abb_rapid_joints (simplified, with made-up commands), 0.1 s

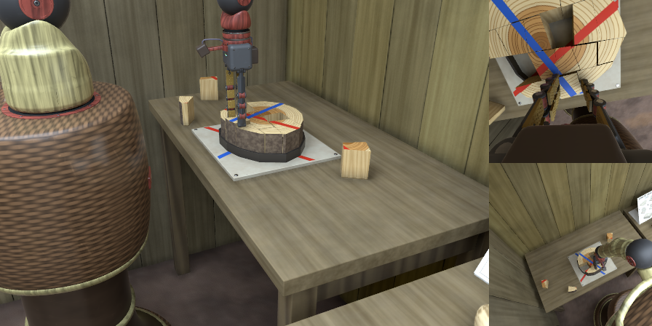R joints -20 7 39 112 -1 21 17, 424 144 103, 1 0 -100, 7 -100 1, 42. Torso joints 194. Base. Camera 258 -904 497, 15 88 -44, 98 -17 -1
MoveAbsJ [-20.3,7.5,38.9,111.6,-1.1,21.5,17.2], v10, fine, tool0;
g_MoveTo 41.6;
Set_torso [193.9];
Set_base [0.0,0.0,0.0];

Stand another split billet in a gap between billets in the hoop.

MoveAbsJ [-20.3,7.5,38.9,111.5,-1.2,21.5,17.4], v10, fine, tool0;
g_MoveTo 36.8;
Set_base [0.1,0.1,0.0];
